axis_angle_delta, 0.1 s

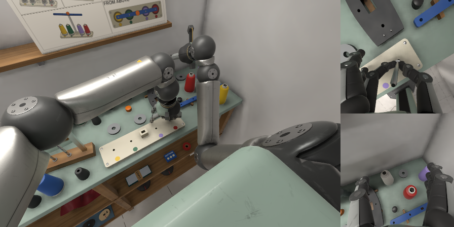R 622 -435 210, 76 -27 -58, -33 -94 0, 126, tips 0 -75 145, 23 74 147, 0 74 147, -23 74 147. L 465 -260 50, 20 -16 -97, -62 -78 0, 1, tips 0 10 144, 23 -77 145, 0 -8 146, -23 -77 145. Base. Camera 116 -42 589, 53 -34 -78, -54 -84 0

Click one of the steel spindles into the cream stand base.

right position: 0.1 -0.1 -0.1; rotation: -0.47 0.88 -0.08 0.1; thumb: 0.0 0.0 0.0; index: 0.0 0.0 0.0; middle: 0.0 0.0 0.0; ring: 0.0 0.0 0.0
left position: 0.1 0.0 -0.7; rotation: 0.69 0.72 0.02 0.2; gripper: 0.0; thumb: 0.0 -2.2 -1.2; index: 0.0 0.0 0.0; middle: 0.0 3.5 -2.4; ring: 0.0 0.0 0.0
base: 0.0 0.0 0.0
